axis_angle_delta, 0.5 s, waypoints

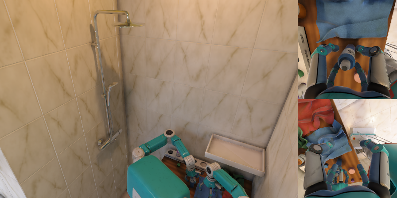R 303 -232 187, 0 0 -100, -71 70 0, 81, tips 0 -47 123, 47 0 123, 0 47 123, -47 0 123. L 358 -59 88, 20 -11 -97, -37 -93 3, 57, tips 0 35 123, 35 0 123, 0 -35 123, -35 0 123. Base. Camera -505 -622 1357, 53 69 -49, 79 -61 0

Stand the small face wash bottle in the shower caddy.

right position: 0.0 0.0 0.0; gripper: 8.1; thumb: 0.0 0.0 0.0; index: 0.0 0.0 0.1; middle: 0.0 0.0 0.1; ring: 0.0 0.0 0.0
left position: 0.0 0.0 0.0; gripper: 4.1; thumb: 0.0 -0.9 0.0; index: -0.9 0.0 0.0; middle: 0.0 0.9 0.0; ring: 0.9 0.0 0.0
